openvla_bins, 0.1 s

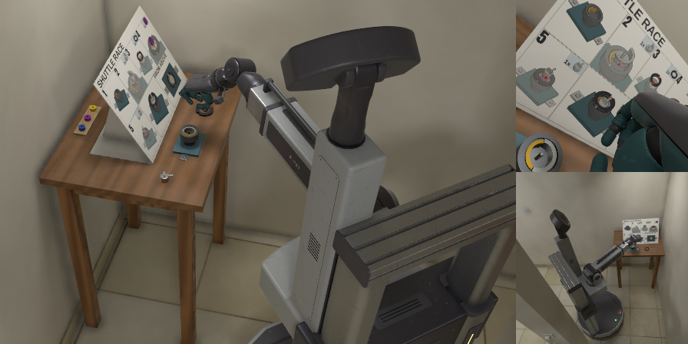R -188 -195 1991, -17 60 78, -89 -43 14, 0, tips 18 34 103, 19 60 104, 6 36 86, -8 31 78, -18 32 70. Base. Camera 1377, 6 -71 -70

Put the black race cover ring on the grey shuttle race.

130 122 129 128 138 145 2 128 128 128 128 128 128 129 128 128 128 128 128 128 128 128 128 128 128
